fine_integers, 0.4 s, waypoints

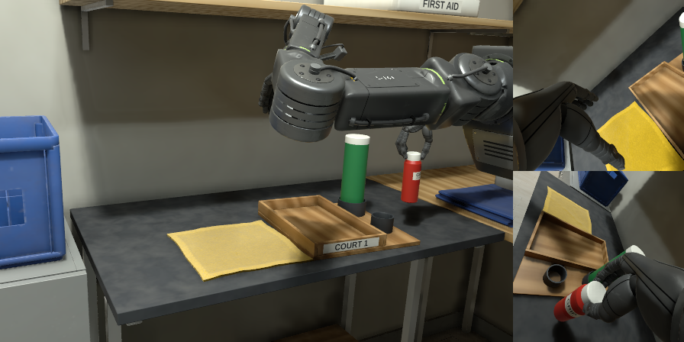R 403 -33 202, 0 -1 -100, 57 82 -1, 28, tips 13 18 104, 18 59 105, 3 59 105, -11 52 102, -23 54 92. L 401 358 322, 0 0 -100, -100 -1 0, 81, tips 13 10 103, 18 -89 104, 3 -90 105, -11 -90 102, -24 -88 86. Base. Camera -520 908 468, 86 -45 -25, -46 -89 4
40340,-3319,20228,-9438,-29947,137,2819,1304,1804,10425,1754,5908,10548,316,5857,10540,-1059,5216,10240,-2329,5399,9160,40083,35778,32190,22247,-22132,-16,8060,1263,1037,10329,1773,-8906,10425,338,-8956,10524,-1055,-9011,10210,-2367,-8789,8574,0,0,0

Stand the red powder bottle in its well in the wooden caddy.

39542,5662,19426,-8171,-30347,-19,1372,1362,3543,9956,1703,4807,10254,354,5291,10343,-1061,5266,10243,-2307,5435,9159,40030,35827,32192,22241,-22132,8,8060,1263,1037,10329,1773,-8906,10424,337,-8956,10524,-1055,-9011,10210,-2367,-8788,8574,-3,-1,0
